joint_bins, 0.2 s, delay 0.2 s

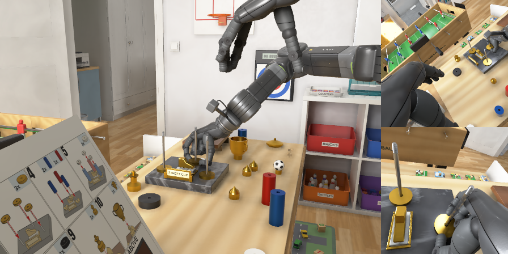R joints 98 65 -111 113 35 -65 125, 541 -341 769, 28 22 -94, 64 -77 1, 21, tips 17 22 107, 17 71 108, 6 45 64, -10 42 58, -22 41 52. L joints 114 33 -69 107 92 -82 46, 449 25 1081, -9 -11 -99, -82 58 1, 96, tips 15 12 123, 21 -106 124, 4 -106 125, -13 -107 122, -28 -104 102. Torso joints 189. Base. Camera 596 604 1125, -4 -97 -25, -100 5 0

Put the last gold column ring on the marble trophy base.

128 128 128 128 128 128 128 48 128 127 128 128 130 129 128 128 128 128 128 128 128 128 128 128 128 128 128 128 128 128 255 128 128 128 128 128 128 128 128 128 128 128 128 128 128 128 128 128 128 128
